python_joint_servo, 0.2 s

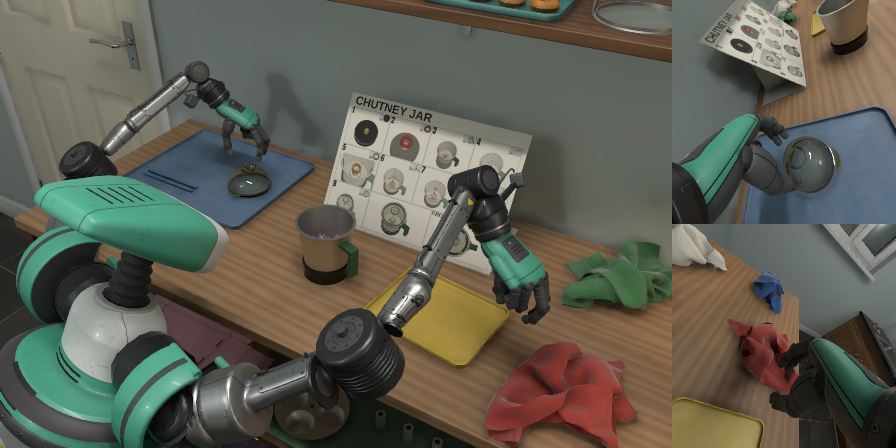R joints 158 42 -115 64 76 -113 93, 642 -429 150, 0 0 -100, 4 -100 0, 39, tips 15 20 124, 24 74 125, 7 74 126, -10 40 66, -22 39 59. L joints 136 61 -81 68 113 -89 -37, 639 368 102, -2 0 -100, -64 77 1, 55, tips 15 -12 125, 24 -85 126, 6 -81 125, -10 -40 66, -22 -39 60. Torso joints 37. Base. Camera -91 -828 878, 53 62 -58, 76 -65 0
right.servo_j([2.761, 0.741, -2.011, 1.117, 1.327, -1.973, 1.616])
right.gripper.move(0.039)
right.move_thumb(0.015, 0.020, 0.124)
right.move_index(0.024, 0.074, 0.125)
right.move_middle(0.007, 0.074, 0.126)
right.move_ring(-0.010, 0.040, 0.066)
right.move_little(-0.022, 0.039, 0.059)
left.servo_j([2.366, 1.069, -1.420, 1.180, 1.979, -1.554, -0.652])
left.gripper.move(0.055)
left.move_thumb(0.015, -0.012, 0.125)
left.move_index(0.024, -0.085, 0.126)
left.move_middle(0.006, -0.081, 0.125)
left.move_ring(-0.010, -0.040, 0.066)
left.move_little(-0.022, -0.039, 0.060)
torso.move(0.037)
base.move(0.000, 0.000, 0.000)

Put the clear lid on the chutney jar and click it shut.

right.move_middle(0.007, 0.073, 0.126)
left.servo_j([2.350, 1.081, -1.418, 1.202, 1.979, -1.538, -0.651])
left.gripper.move(0.048)
left.move_thumb(0.015, -0.013, 0.125)
left.move_index(0.024, -0.081, 0.126)
left.move_middle(0.006, -0.080, 0.125)
left.move_ring(-0.010, -0.041, 0.066)
left.move_little(-0.021, -0.039, 0.060)
